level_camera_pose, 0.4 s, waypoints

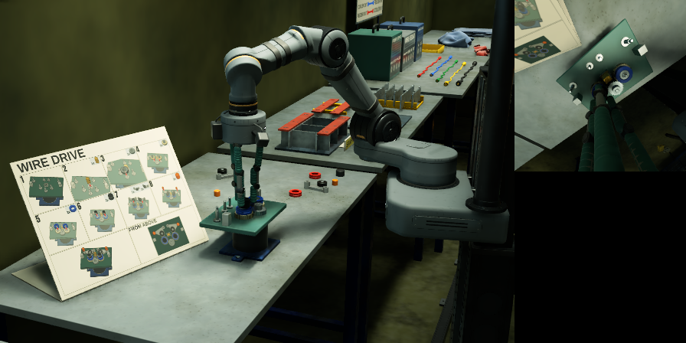R -26 557 1543, 1 100 1, 33 -1 94, 26. Base. Camera 699, 0 31 95, 100 -1 0
R493639636501600501533499594026 B500500500

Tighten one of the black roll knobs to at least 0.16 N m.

R493639636500600501595500532017
